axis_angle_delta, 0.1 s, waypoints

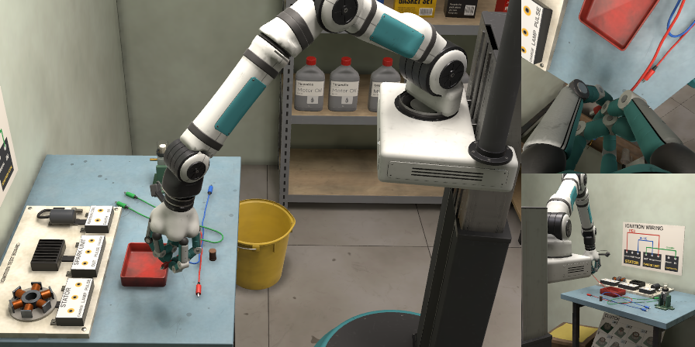R 588 392 117, 19 9 -98, -95 28 -16, 9, tips 0 -4 134, -16 5 115, 6 14 134, -8 16 135, 20 8 90. Base. Camera 260 1516 1145, 10 -82 -57, -99 -13 1

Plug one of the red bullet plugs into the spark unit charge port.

position: 0.2 -0.1 1.3; rotation: 0.38 -0.19 -0.90 8.7; gripper: 0.0; thumb: 0.0 1.5 -1.4; index: -0.6 0.2 -1.0; middle: -0.4 -1.2 -0.9; ring: 0.5 -1.4 -1.0; little: 0.0 -0.2 0.3
